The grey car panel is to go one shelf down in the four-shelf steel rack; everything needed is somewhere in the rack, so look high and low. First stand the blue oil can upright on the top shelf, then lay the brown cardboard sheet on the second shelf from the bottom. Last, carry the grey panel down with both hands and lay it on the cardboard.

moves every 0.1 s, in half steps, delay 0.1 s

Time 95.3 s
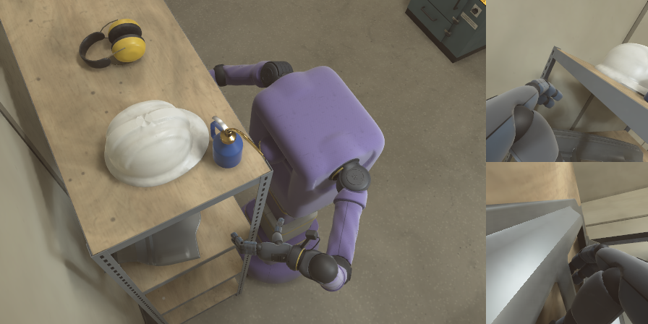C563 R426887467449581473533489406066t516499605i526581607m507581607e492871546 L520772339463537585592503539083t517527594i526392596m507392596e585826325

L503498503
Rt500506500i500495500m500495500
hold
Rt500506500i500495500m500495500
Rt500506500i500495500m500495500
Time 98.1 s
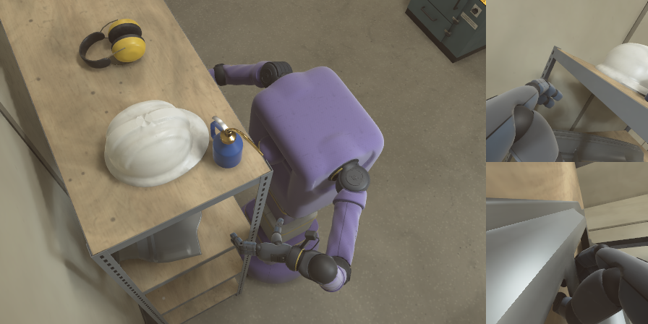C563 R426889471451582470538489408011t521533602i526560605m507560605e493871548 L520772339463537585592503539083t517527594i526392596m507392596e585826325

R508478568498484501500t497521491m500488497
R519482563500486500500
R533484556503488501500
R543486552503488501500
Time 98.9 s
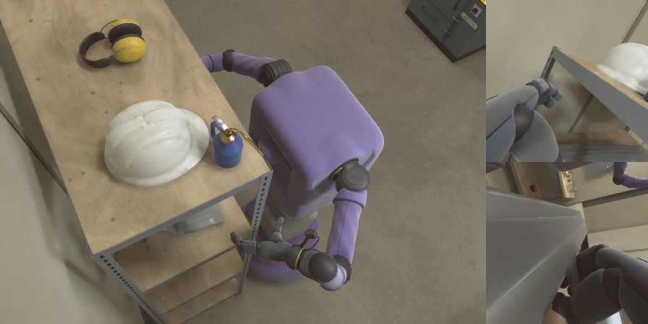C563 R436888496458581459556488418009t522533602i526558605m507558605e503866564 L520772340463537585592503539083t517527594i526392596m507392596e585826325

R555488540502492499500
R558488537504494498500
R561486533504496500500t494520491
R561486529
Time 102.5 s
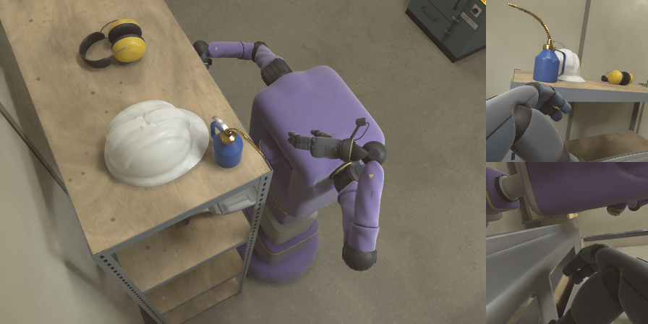C563 R471875519458579455563489423066t517500605i526581606m507581606e535869577 L553763408446554565584532543070t517503606i526417607m507417607e593793330

R551482520481506534500
R546488518481508534500
R544492519479508534500
R544498519479506534500
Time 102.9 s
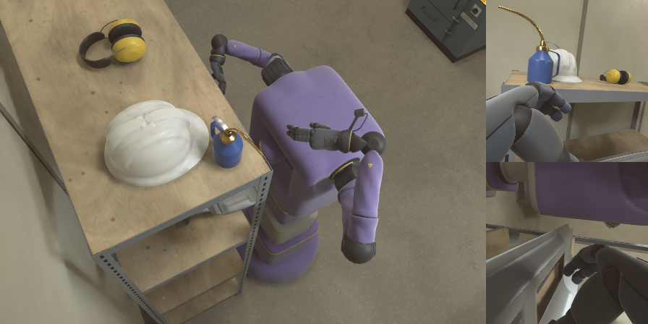C563 R481870524438559448560493420066t517500605i526581606m507581606e553879569 L552762412446555564584532544070t517503606i526417607m507417607e592789333

R544502523481506534500
R542508528482506535500
R538514534483506537500e559520439
R534522542485506536500e563500459
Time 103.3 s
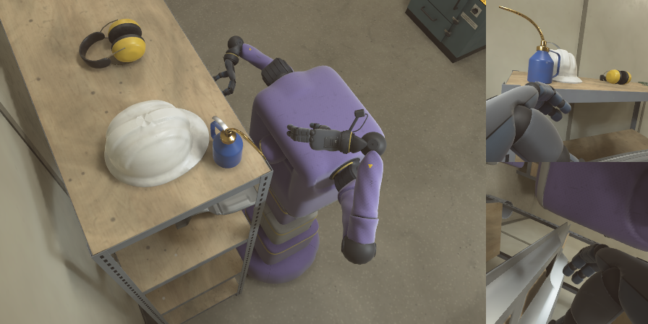C563 R489870529423533445557497418066t517500605i526581606m507581606e568888554 L552762412446555564584532544070t517503606i526417607m507417607e592789333

R531528545488506533500e559486476
R527528541491504530500e546484486
R520522533493504525500e532488493
R509510518e514494498
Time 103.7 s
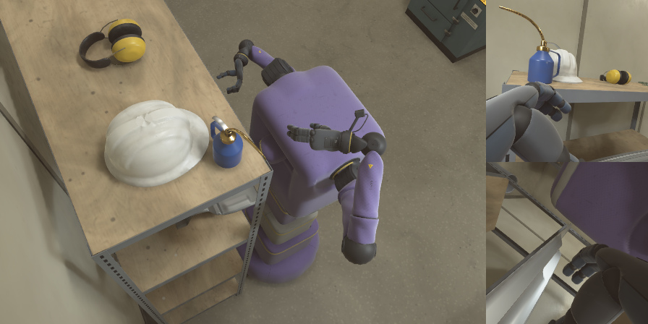C563 R496875538416507446554503416066t517500605i526581606m507581606e580886548 L553762411446555564584532544070t517503606i526417607m507417607e592789333

R504502505e504498500
Re500498500
R500498500500500500500
L503500501
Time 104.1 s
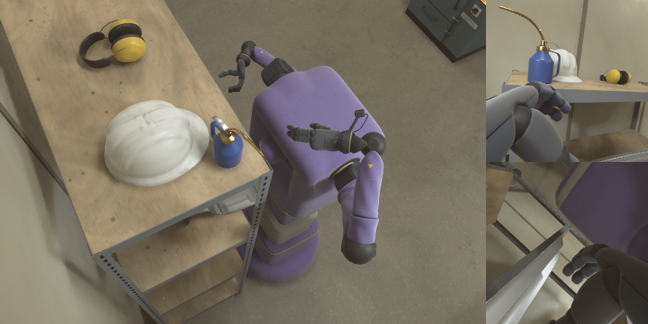C563 R497877540415502447553504415066t517500605i526581606m507581606e582885547 L553762411446555564584532544070t517503606i526417607m507417607e592789333

R501506502e506502509 L503508501e500510500
R501520502e510508515 L502520499e497524499
R502536499e512518514 L502534499e497538499
R502546499e511526511 L500546500e497546497
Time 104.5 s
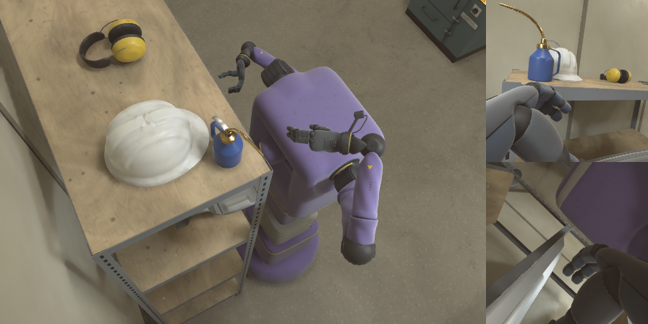C563 R497879540415502447553504415066t517500605i526581606m507581606e583886549 L553764411446555564584532544070t517503606i526417607m507417607e591792333

R500552500e508530510 L500552500e498550496
R500550500e506532509 L502548499e498548496
R502542499e505532507 L503542501e497544499
R503540501e505532507 L503542501e497542499
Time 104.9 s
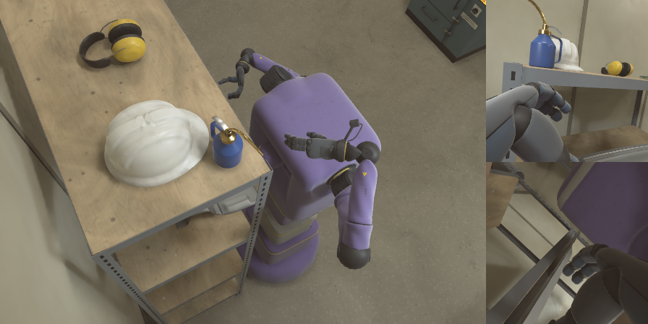C563 R497890540415502447553504415066t517500605i526581606m507581606e585892551 L552775411446555564584532544070t517503606i526417607m507417607e591802332

R501542502e503532507 L501542502e497542499
R500542500e502532506 L503540501e497542499
R502540499e502532506 L503540501e496540500
R502538499e503530507 L503540501e496540500
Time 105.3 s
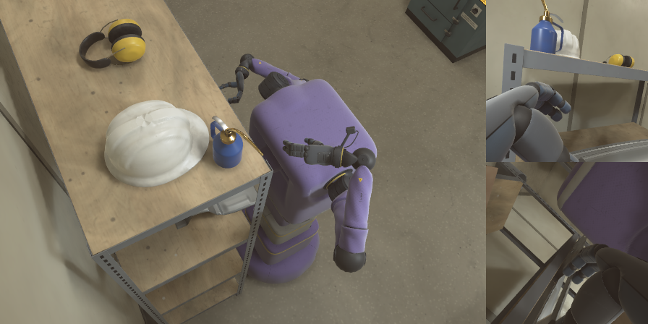C563 R497899540415502448552504415066t517500605i526581606m507581606e586899552 L552784411446555564584532544070t517503606i526417607m507417607e591811332

R502532499e504528509 L503534501e496538502
R503522501e505520511 L503520501e495528504
Re503504507 Le496512502
hold
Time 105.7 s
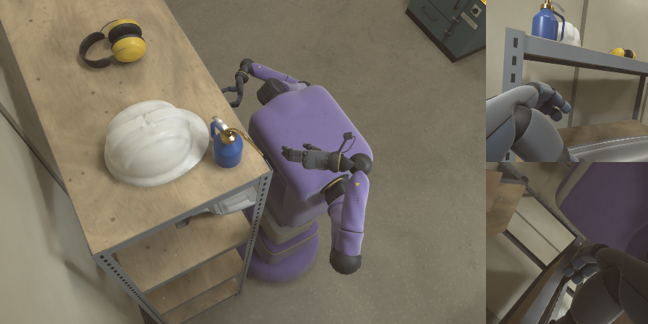C563 R497906540415502447553504415066t517500605i526581606m507581606e587905554 L553792411446555564584532543070t517503606i526417607m507417607e590818332

hold
hold
hold
R494502496496498510500 L483506516497494503500
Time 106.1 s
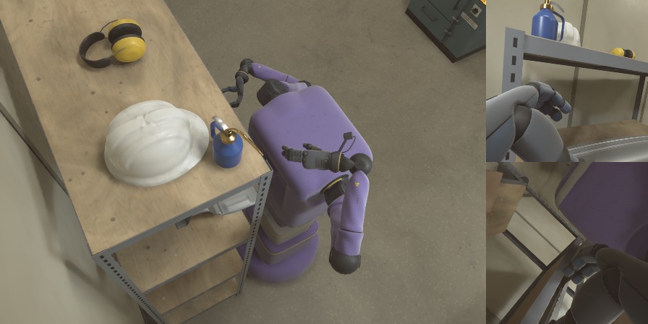C563 R497906540415502448553504415066t517500605i526581606m507581606e587905554 L553792411446555564584532543070t517503606i526417607m507417607e589818332

R488506492490496523500 L463512532493488509500
R482512488487494531500 L450518546490484513500
R479512487484494535500 L443520551491480515500
R479512485483494537500e467530488 L438522549489480515500
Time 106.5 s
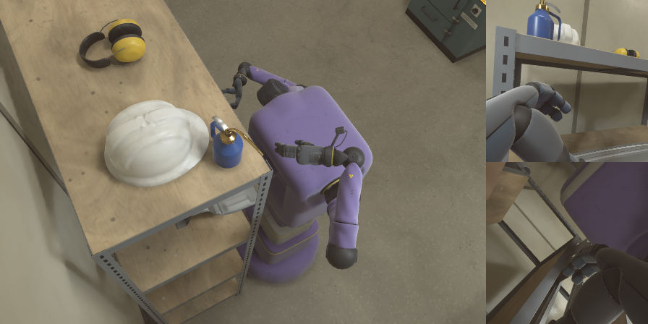C563 R495908539417486446554507416066t517500605i526581606m507581606e583910551 L546794417439555557579539548071t517503606i526417607m507417607e585813336

R479510485485494536500e472514505 L436522543487482516500
R475504482485494536500e467508515 L432522534481486516500
R469496478485494536500e461510516 L429522522476490516500
R463484472485494536500e448522504 L426524509471496514500
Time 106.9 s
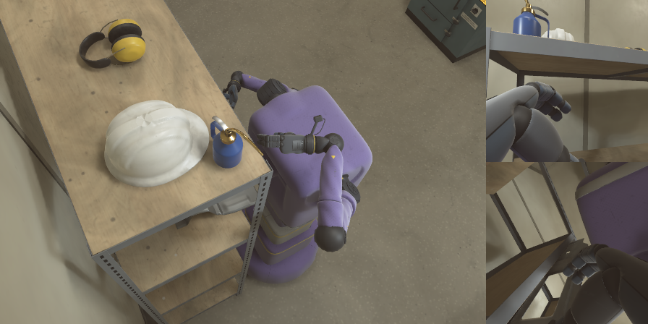C563 R490909535427458446555512417066t517500605i526581606m507581606e576915551 L530799426426552542567552553071t517503606i526417607m507417607e576805347

R456474466485494536500e435534490 L423524497467500514500
R447464461485494536500 L425522490467502514500
R445456460486494534500 L431520489467504514500
R452458466489494531500 L441518492472504511500
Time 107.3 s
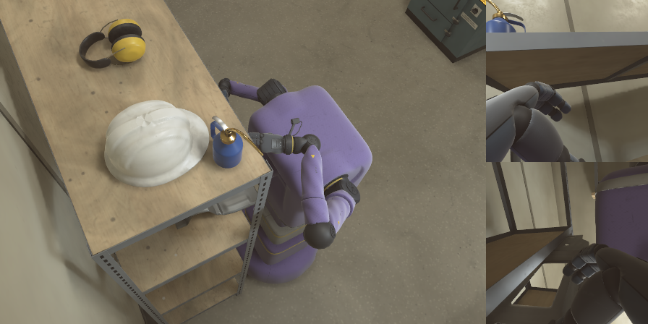C563 R480904528445434449555517418066t517500605i526581606m507581606e562921550 L513804426420553529560570539071t517503606i526417607m507417607e569809348

R463466474490496523500 L456514492478502509500
R481480484495498513500 L477506496487500505500e497504497
hold
hold
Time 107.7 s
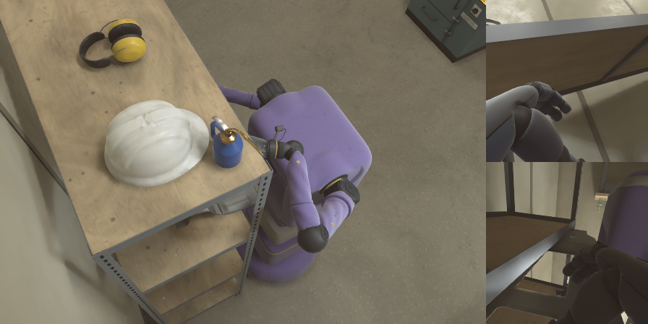C563 R471897522459422453554521419066t517500605i526581606m507581606e550925547 L502808424417552521556579526071t517503606i526417607m507417607e566812347

R504498500500500500500
hold
hold
R502498499 L503498497
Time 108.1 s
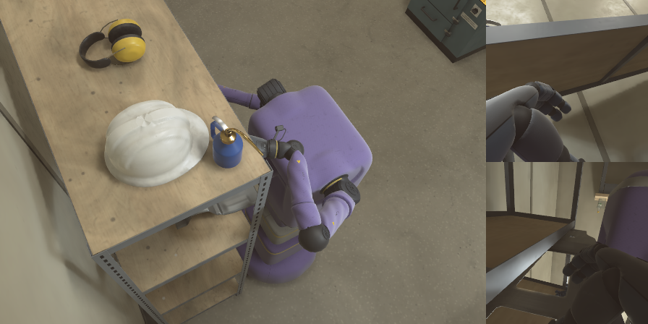C563 R472897522459422453554521419066t517500605i526581606m507581606e550925547 L503808424417552521556579526071t517503606i526417607m507417607e566812347

L505498496
hold
hold
R502498499
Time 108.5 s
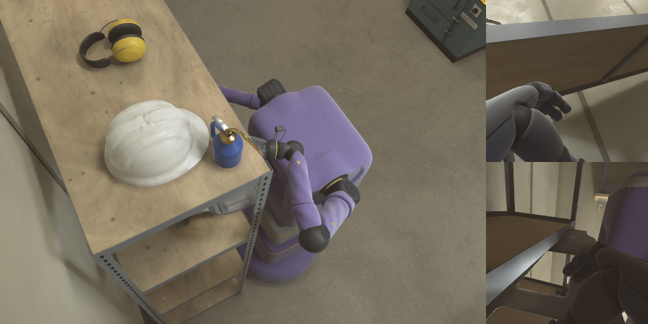C563 R472897522459422453554521419066t517500605i526581606m507581606e549925547 L503808424417552521556579526071t517503606i526417607m507417607e566812347

hold
R498488490
R490474476
R482462466500498500500
R479458465
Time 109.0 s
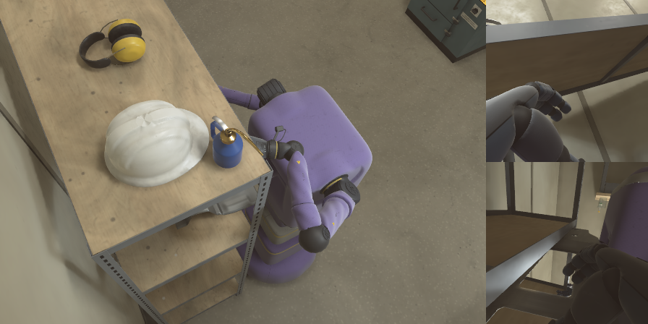C563 R470894519459422452554521419066t517500605i526581606m507581606e548926546 L503808424417552521556579526071t517503606i526417607m507417607e566812347

R479454465
R481452469
R482454473
R484462476
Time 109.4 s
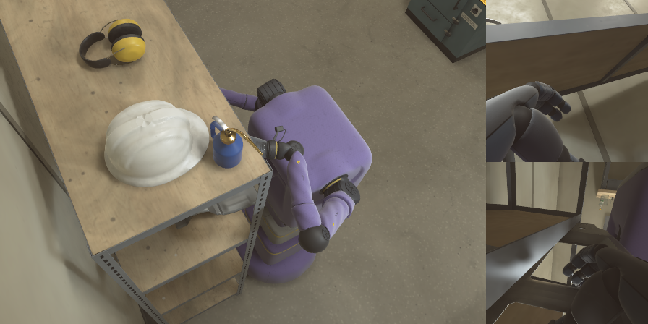C563 R464884512459422452555521419066t517500605i526581606m507581606e543926546 L503808424417552521556579526071t517503606i526417607m507417607e566812347

R491472484
hold
hold
hold
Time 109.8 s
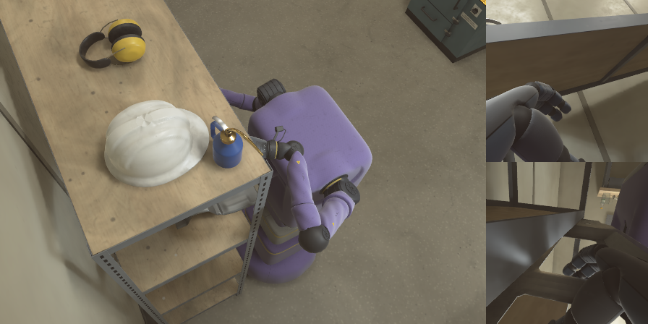C563 R462880509459422452555521419066t517500605i526581606m507581606e539926546 L503808424417552521556579526071t517503606i526417607m507417607e566812347

hold
Rt500506500i500495500m500495500
hold
Rt500506500i500495500m500495500
Rt500506500i500495500m500495500
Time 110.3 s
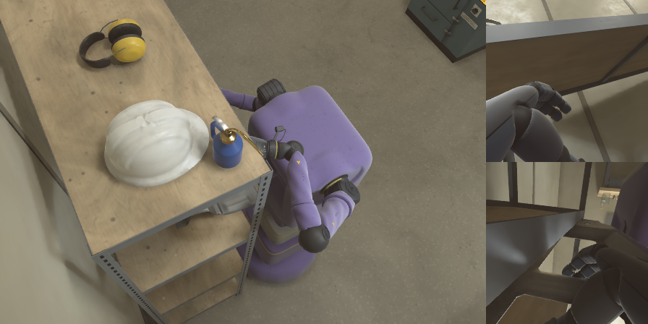C563 R462880509459422452555521419058t517504605i526577606m507577606e539926546 L503808424417552521556579526071t517503606i526417607m507417607e566812347

Rt499505500i500495500m500495500
Rt499505500i500495500m500495500
Rt500505500i500495500m500495500
Rt500504500i500495500m500495500
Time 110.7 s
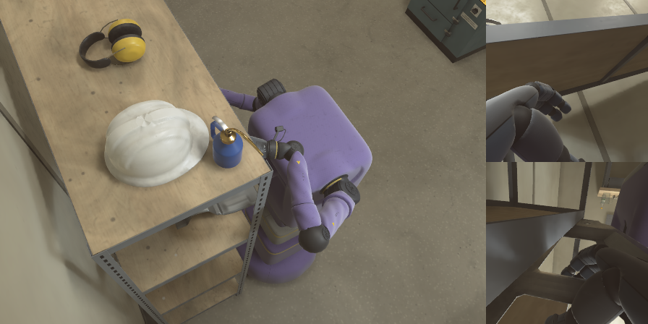C563 R462880509459422452555521419047t517510605i526572606m507572606e539926546 L503808424417552521556579526071t517503606i526417607m507417607e566812347

Rt500504500i500495500m500495500
Rt500504500i500495500m500495500
Ri500495500m500495500
Rt500504500i500495500m500495500
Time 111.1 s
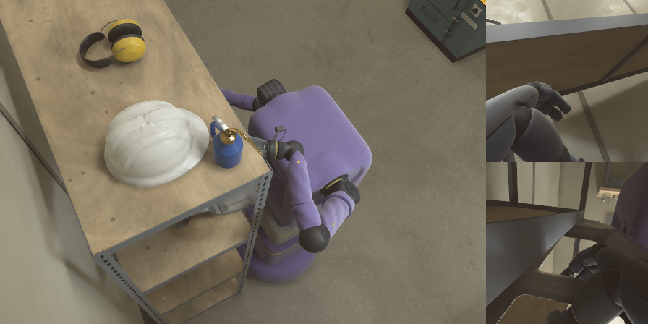C563 R462880509459422452555521419036t517514605i526566607m507566607e539926546 L503808424417552521556579526071t517503606i526417607m507417607e566812347

Ri500495500m500495500
Rt500504500i500495500m500495500
Rt500504500i500495500m500495500
Rt500504500i500495500m500495500
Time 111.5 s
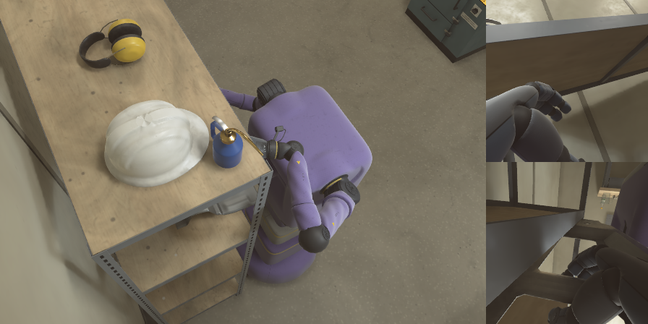C563 R462880509459422452555521419026t517518605i526560606m507560606e539926546 L503808424417552521556579526071t517503606i526417607m507417607e566812347

Rt500504500i500495500m500495500
Rt500504500i500495500m500495500
Rt500501500i500495500m500495500
Rt500499500i500495500m500495500
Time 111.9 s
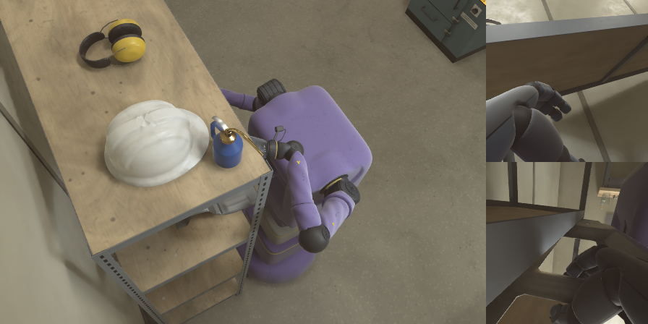C563 R462880509459422452555521419017t517522606i526554606m507554606e539926546 L503808424417552521556579526071t517503606i526417607m507417607e566812347

Rt500498500i500495500m500495500
Ri500495500m500495500
Ri500495500m500495500
Rt500502500i500499500m500499500
